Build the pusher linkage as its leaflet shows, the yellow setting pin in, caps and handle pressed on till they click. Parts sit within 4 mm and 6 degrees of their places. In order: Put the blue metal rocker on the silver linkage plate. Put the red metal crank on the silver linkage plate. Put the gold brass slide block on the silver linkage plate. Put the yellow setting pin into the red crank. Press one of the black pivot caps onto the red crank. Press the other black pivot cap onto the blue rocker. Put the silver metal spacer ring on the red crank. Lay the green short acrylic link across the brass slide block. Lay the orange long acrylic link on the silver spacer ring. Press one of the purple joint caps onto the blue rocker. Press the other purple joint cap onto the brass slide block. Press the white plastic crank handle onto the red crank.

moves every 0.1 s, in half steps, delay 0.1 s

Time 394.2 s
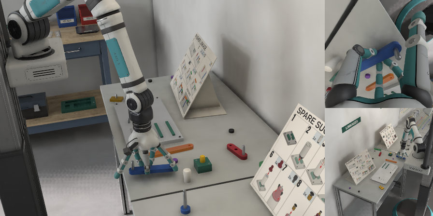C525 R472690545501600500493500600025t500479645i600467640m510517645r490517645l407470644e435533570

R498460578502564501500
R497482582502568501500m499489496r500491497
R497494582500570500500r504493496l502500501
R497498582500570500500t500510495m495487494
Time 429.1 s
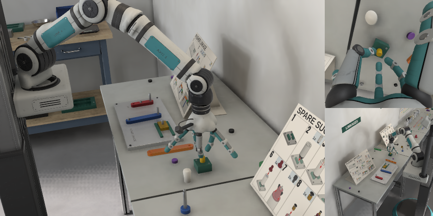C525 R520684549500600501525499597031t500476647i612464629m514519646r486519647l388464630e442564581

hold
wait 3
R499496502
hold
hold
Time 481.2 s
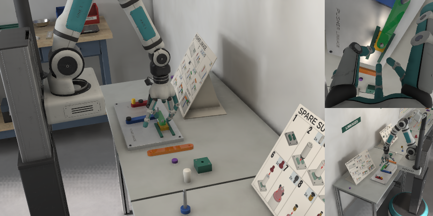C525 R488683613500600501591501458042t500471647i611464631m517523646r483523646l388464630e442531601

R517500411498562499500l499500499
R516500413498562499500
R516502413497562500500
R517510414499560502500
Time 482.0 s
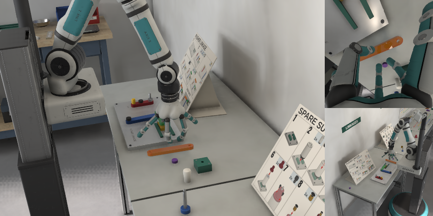C525 R495689580500600501532501405042t500471647i612464630m517523646r483523646l387464629e450535586

R500508494
hold
hold
R498518506500512497500
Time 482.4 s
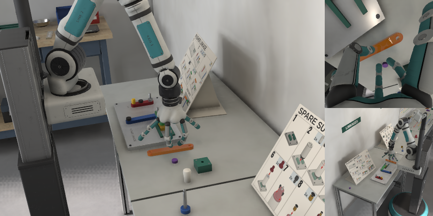C525 R495690580500600500530500405042t500471647i612464630m517523646r483523646l387464629e452536586

R495540512500522497500t500502500m499499500r501499500
R494546510500516500500t500505500m497496500r503496500
R497536503t500508500m495494500r505493500
R498520499t500505500m494492500r506492500
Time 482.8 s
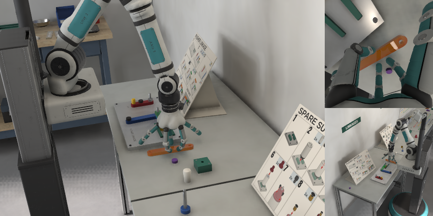C525 R495698581500600500520500402034t500476647i612464630m515520647r485520647l387464629e459540586

R498506499t500505500m497496500r503496500
Rt500502499m499499499r501499499
Rt500508496i497501502m497496497r503496497l503501503
Rt500512494i494502505m495492495r505492495l506502505
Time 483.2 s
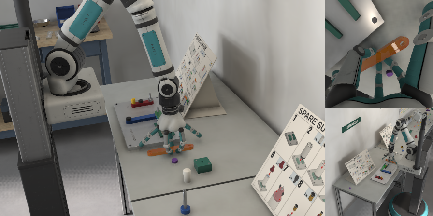C525 R495699581500600500520500402029t500478647i612464630m513518647r487518647l387464629e460541586

Rt500513493i494502505m494490494r506490494
R498494499i494502505l506502505
R497474500t500513494i494502505l506502505
R497450503500498500500i494502504l506502505
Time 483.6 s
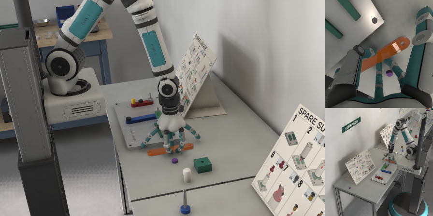C525 R495697582500600500520500402027t500479646i604466636m512518646r488518646l395466635e458540586

R494424516500492500500i494502504r505490495l506502504
R491414535500482500500i493502504l506502504
R487424560500468500500t500513493i493502504l507502504
R481446582500456500500i493502504m496491495l507502504
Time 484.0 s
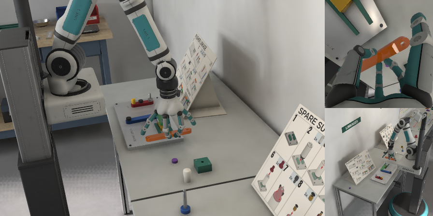C525 R493681589501600500533500406027t500479646i597469641m512517646r488517646l402468640e442530591

R478472595500448500500i494502503r504490495l507502504
R475490601502444501500i495502503l507502503
R478498603502444501500
R477498605502444501500
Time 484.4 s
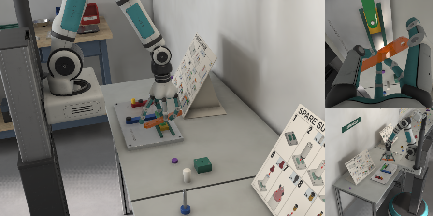C525 R489678610501600500567499426027t500479646i590471645m512518646r488517646l410471645e436528599

R475500604502442501500
R475500604502442501500
R477500605502444501500
R477498605503444500500
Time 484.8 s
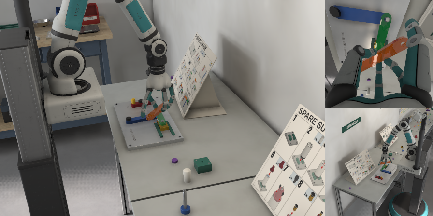C525 R483677633500600499592499460027t500479646i590471645m512518646r488517646l411471645e435529608

R475498604503442500500
R477500602502442501500m497490496
R480500602502444501500
R478500598503448503500
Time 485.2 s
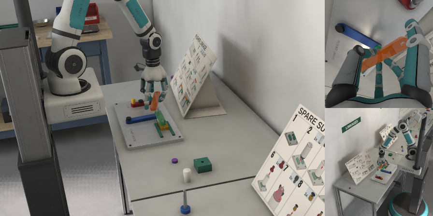C525 R479677655501600499600499501027t500479646i590471645m512517646r488517646l411471645e434531617

R481498579504458501500
R487498558503468500500
R493500529502482501500
R496500507r503489495
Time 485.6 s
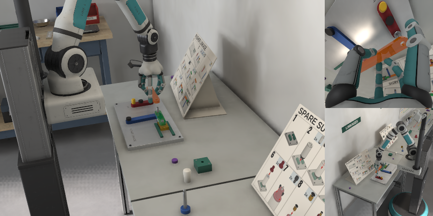C525 R475678668500600500597500525027t500479646i590471645m513517646r488517646l411471645e434533623

hold
hold
R502516501501502498500
R503532503
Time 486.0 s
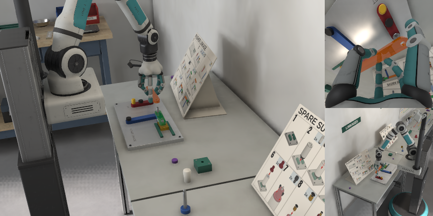C525 R476679669500600501597500524027t500478646i590471645m512517646r488517646l411471645e435534624

R502536501
R498530499
R497532497
R498532499
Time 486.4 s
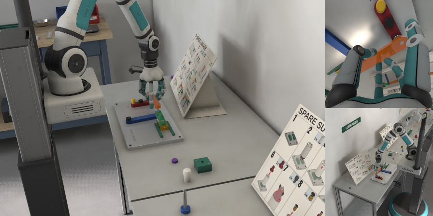C525 R476687669500600501597500524027t500478646i590471645m513517646r488517646l411471645e439538628

R498520499
R498506499
hold
hold
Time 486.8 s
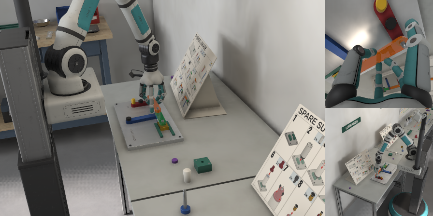C525 R476689669500600501597500524027t500478646i590471645m512517646r488517646l411471645e441539630

R498498499t500507497m499495498r501495498
R498496499t500500501m500499500r500499500
Rt500499500m500501500r500501500
Rm501501500r500501500
Rt500500499r499501500
R500492497t500499500i502499499m502501500l498499499
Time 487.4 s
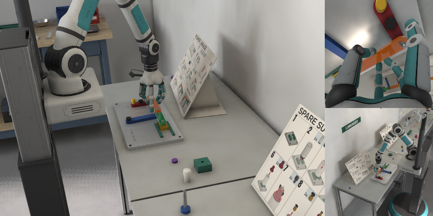C525 R476689669500600501597500524030t500476647i590471645m513519646r487519646l411471645e441539630

R500472497t500496500i503499499m504504500r497503500l497499499
R498452496t500496499m503503499
R498444496i507498496m502503500l492498496
R498448496t500499500i511496493l488496493
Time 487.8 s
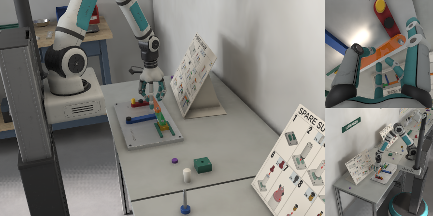C525 R476682669500600501597500524037t500473646i593470644m516521646r485521646l408470644e436535625

R498468499i512496492r499501500l487496492
R498488499i512496491l488496492
Ri510496492l490497492
Ri508497493l493498494
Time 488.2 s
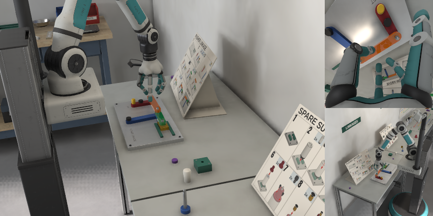C525 R476677669500600501597500524039t500472647i606466635m516522646r484522646l393465634e434533623

B500501500
Rl498499498 B503509500
Ri503499497 B507523500
Rl496499496 B511538500
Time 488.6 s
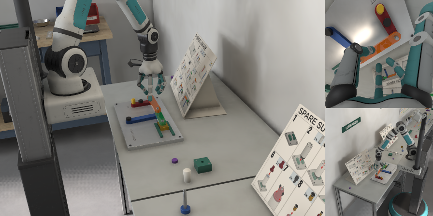C525 R476677671500600501597500524040t500472647i610464632m516522646r484522646l391465633e434533627

B513546500
B513546500
B511537500
B507522500
